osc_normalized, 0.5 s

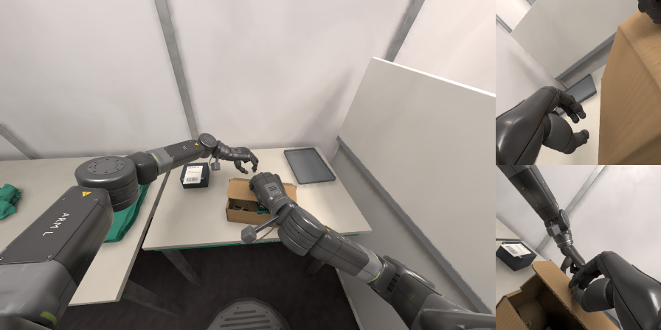R 417 -57 223, 57 16 -81, 78 22 59, 0, tips 16 45 122, 24 53 126, 6 51 126, -10 42 58, -22 41 52. L 590 -55 140, 5 -34 -94, -15 93 -34, 18, tips 15 -30 124, 23 -63 126, 7 -63 125, -10 -40 66, -21 -39 59. Base. Camera 81 -8 644, 73 -6 -68, -8 -100 0

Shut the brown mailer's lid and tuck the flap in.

[-0.001, 0.002, 0.001, 0.000, 0.000, 0.000, 1.00, -0.001, 0.013, -0.011, 0.004, -0.004, -0.002, 0.000, -0.008, -0.005, 0.001, 0.006, -0.009, -0.003, 0.006, -0.003, -0.048, 0.010, -0.040, 0.034, 0.004, -0.032, 0.63, 0.000, 0.000, 0.000, 0.000, 0.000, 0.000, 0.000, 0.000, 0.000, 0.000, 0.000, 0.000, 0.000, 0.000, 0.000, 0.000, 0.000, 0.000]
